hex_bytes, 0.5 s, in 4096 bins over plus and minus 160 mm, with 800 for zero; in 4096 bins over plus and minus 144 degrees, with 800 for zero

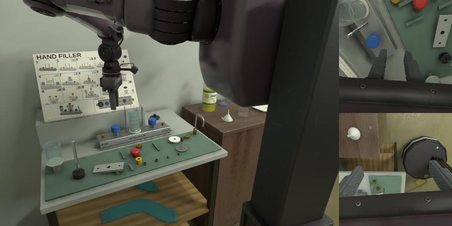R 427 169 1002, 0 100 -1, 55 -1 -84, 110. L -218 322 852, 0 100 0, -5 0 -100, 28. Camera 531, 0 39 92, 100 -1 0

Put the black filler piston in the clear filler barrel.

8007FF800800800800000588D5E861800800800BDC
